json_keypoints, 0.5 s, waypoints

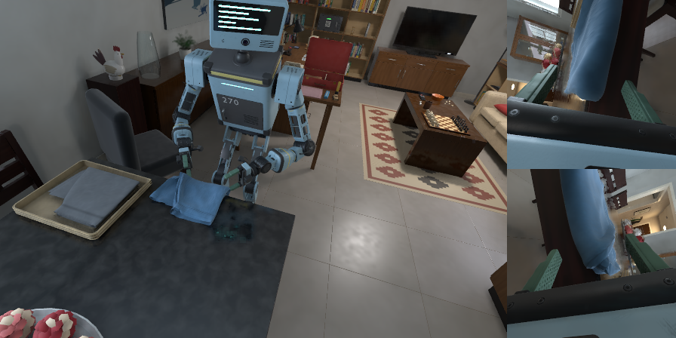R 501 -112 795, 82 54 -18, 22 -1 97, 94. L 501 96 797, 79 -58 -18, -22 1 -98, 94. Base. Camera 1393 420 1610, -78 -18 -60, -30 95 10
{"right": {"points": [403.1, -177.2, 816.9, 488.6, -111.4, 739.6, 514.0, -112.3, 850.4]}, "left": {"points": [406.1, 166.1, 818.5, 488.7, 96.6, 741.1, 513.4, 95.5, 852.2]}, "base": [0.0, 0.0, 0.000]}

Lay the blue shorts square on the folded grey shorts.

{"right": {"points": [444.6, -147.6, 811.2, 530.2, -81.8, 733.9, 555.5, -82.8, 844.7]}, "left": {"points": [445.8, 135.8, 811.6, 528.4, 66.3, 734.2, 553.1, 65.2, 845.4]}, "base": [0.3, 0.0, 0.000]}
